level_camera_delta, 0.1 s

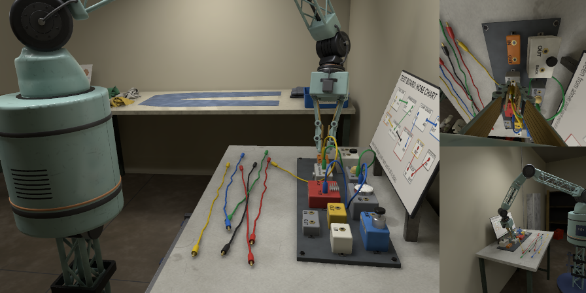R 323 402 1178, -15 91 -38, 93 0 -36, 12. Base. Camera 501, -2 31 95, 100 5 0

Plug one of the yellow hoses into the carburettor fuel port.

R500513500500500500488 B500500500
